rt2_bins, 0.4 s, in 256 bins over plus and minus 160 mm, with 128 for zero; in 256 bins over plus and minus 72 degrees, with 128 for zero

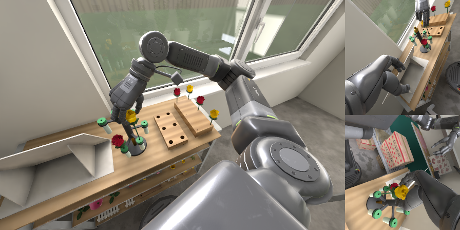R 358 -84 304, 24 11 -96, -34 94 2, 40, tips 15 19 124, 23 73 125, 6 74 125, -10 41 61, -22 40 55. L 313 298 402, 0 0 -100, -71 71 0, 46, tips 15 -16 124, 24 -77 125, 6 -78 125, -10 -40 66, -21 -39 59. Base. Head -35 47. Camera 57 -45 592, 56 -40 -73, -58 -82 0

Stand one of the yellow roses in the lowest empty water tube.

0 129 129 121 128 128 128 188 128 128 128 128 128 128 128 128 128 128 128 128 128 128 128 128 128 128 128 128 128 131 128 128 128 128 128 128 128 128 128 128 128 128 128 128 128 128 128 128 128 128
